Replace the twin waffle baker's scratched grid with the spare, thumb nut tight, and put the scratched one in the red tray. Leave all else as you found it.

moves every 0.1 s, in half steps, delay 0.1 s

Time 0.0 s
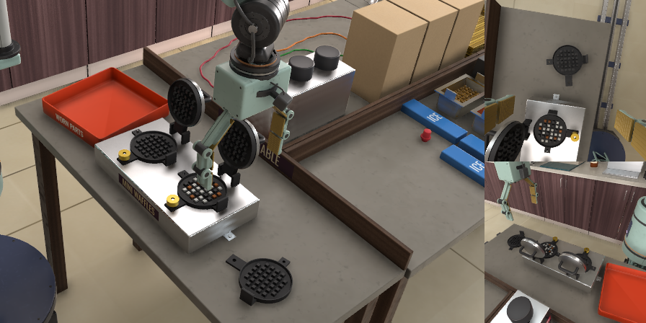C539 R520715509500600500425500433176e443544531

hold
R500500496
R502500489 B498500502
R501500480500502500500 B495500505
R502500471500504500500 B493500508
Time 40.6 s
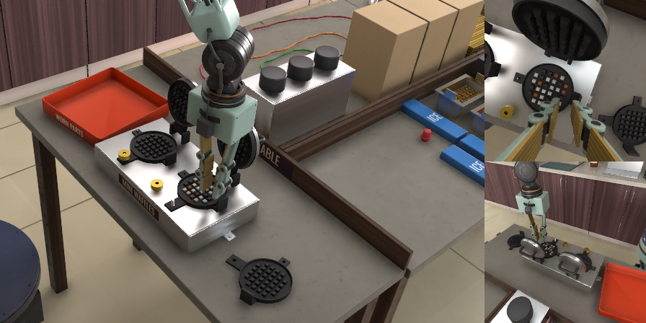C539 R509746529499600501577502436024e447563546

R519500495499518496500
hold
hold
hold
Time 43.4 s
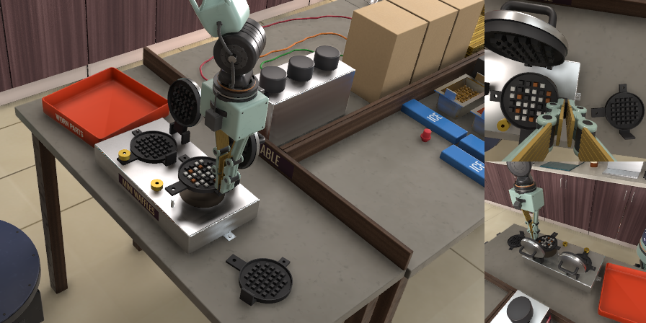C539 R514741527500600500566500425004e446562546

hold
R497498503
R479500519500498500500
R459500537
R440498555500498500500
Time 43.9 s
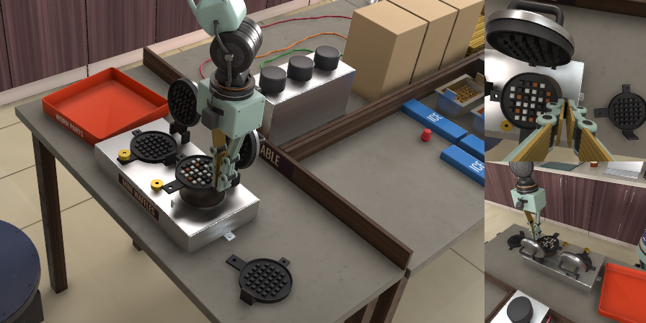C539 R511741530501600500566500425004e445561547

R425496567501496502500
R417498574
R418498576502496506500
R420500577502494506500
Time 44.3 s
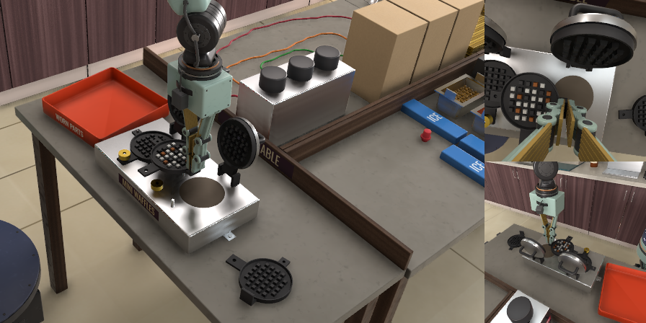C539 R495741545502600499568497427004e439553556

R423500579
R425500584504496505500
R428498587504496505500
R434500590504496505500
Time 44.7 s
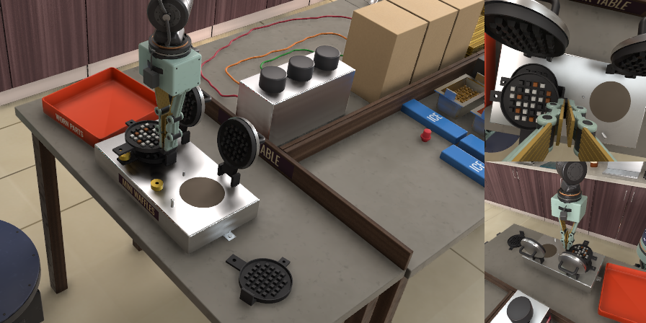C539 R478741563502600499570498429004e434547567

R438500590504496505500
R441500593504496505500
R445500598501496504500
R450498600501496504500
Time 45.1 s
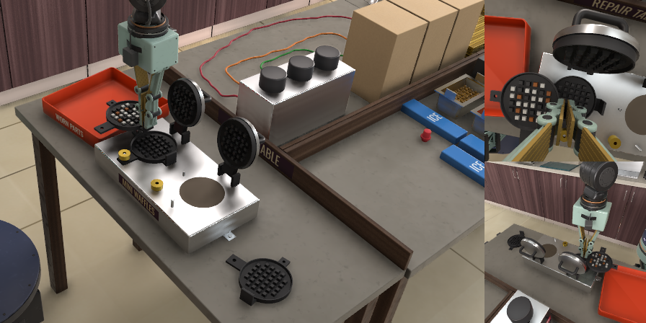C539 R465741583502600499572498431004e430543581

R455498601504494505500
R456500603
R458506602503498503500
R460522592503496503500
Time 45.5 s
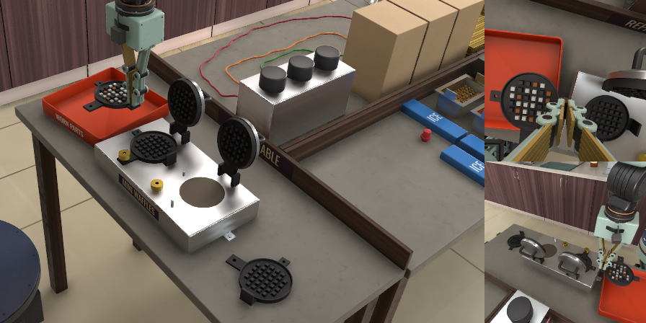C539 R455741605501600498574498433004e426542598

R467540577503496503500
R481548546503500503500
R492542518
R499524503
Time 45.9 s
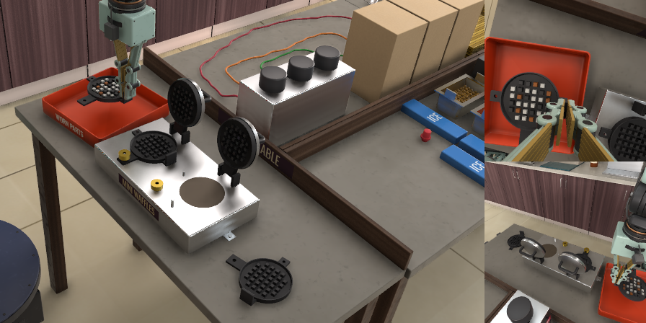C539 R449749619500600499576499436004e429547613

hold
hold
R501500502
hold
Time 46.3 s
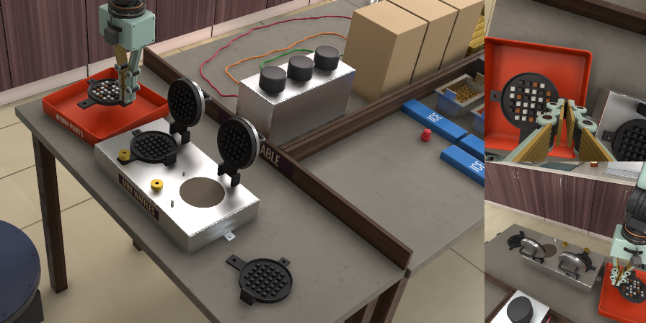C539 R449751619500600500576500435004e432550614

hold
R503510514
R505522524
R503542520
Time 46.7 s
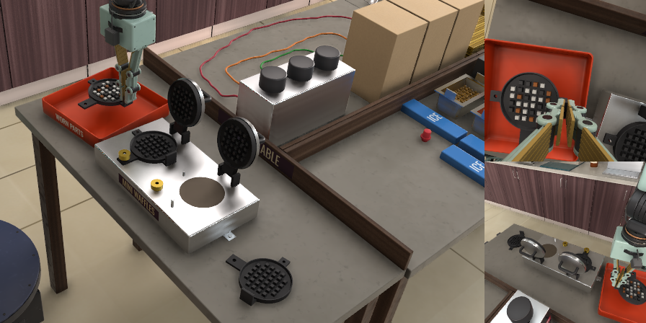C539 R449753621500600500576500435004e433550615

R500556506
R501556502
R497544499
R497528499
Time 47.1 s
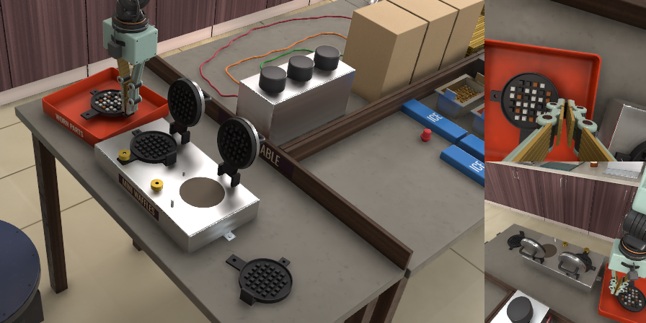C539 R449764623499600500576500435004e441560620

R500520500499500498511
R500510500
hold
hold
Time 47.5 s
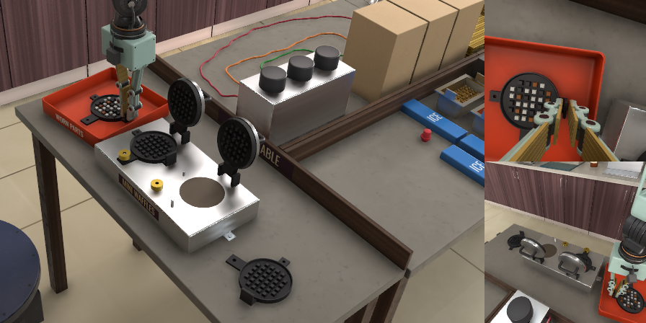C539 R449767623500600500576499435017e445565621

hold
R500500500
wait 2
R500480500
R500462500
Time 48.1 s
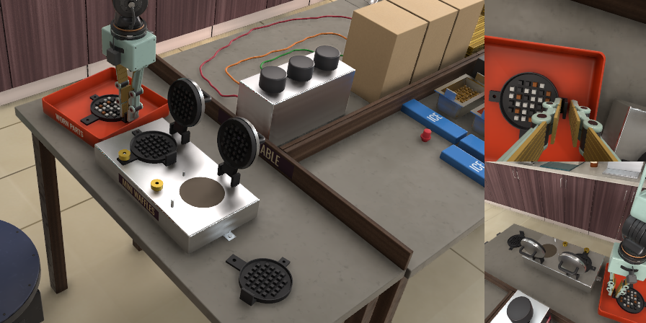C539 R449767623500600500576500435017e445565622

R500452500
R500454500501500502507
R501440491500508500500
R504428477500516500500
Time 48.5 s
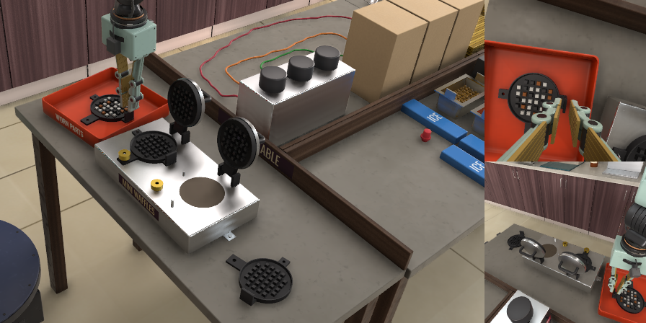C539 R449758623500600500576500435017e438556618

R508432448498520501500
R515450421499524503500
R518472401499526503500
R521488393498524501500
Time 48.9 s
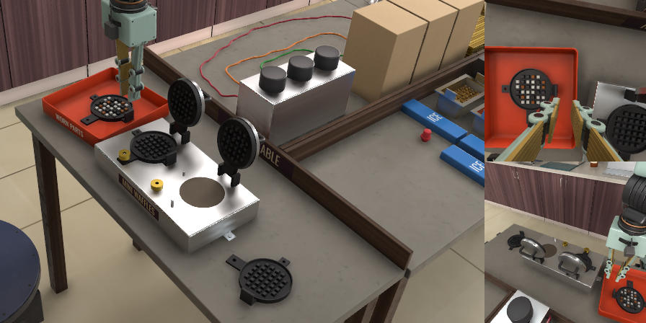C539 R451744613500600500566500425024e428544606

R528500393498524501500
R532500394498526501500
R540502397496526500500
R545502399496524500500
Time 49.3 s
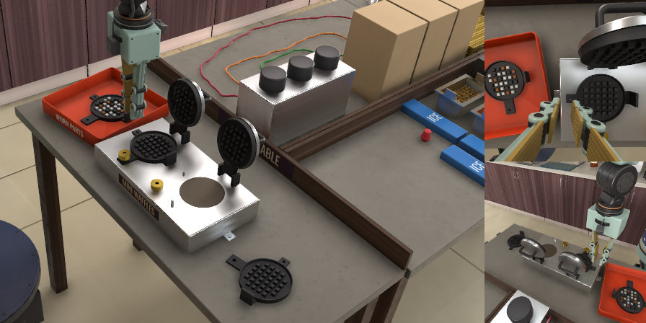C539 R457743590500600502551502414024e430543586

R548502400496524500500
R552500401496524500500
R555502404496524500500
R558504405496526500500
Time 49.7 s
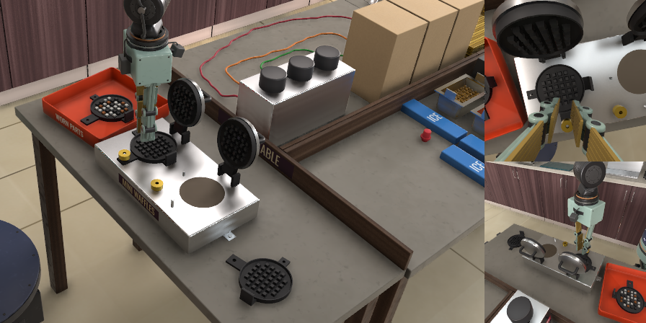C539 R467742569499600502534502406024e432545570

R560502404495526498500
R562502406495524498500
R562502406495524498500
R561502406496524500500
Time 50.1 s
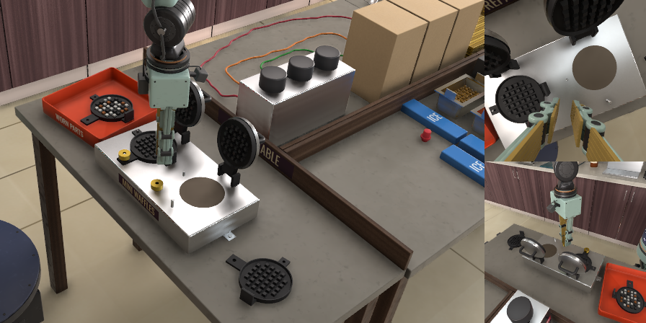C539 R480742549499600502516502401024e435549557

R559502407496524500500
R563504407497526497500
R563504407497526497500
R561502408495524498500
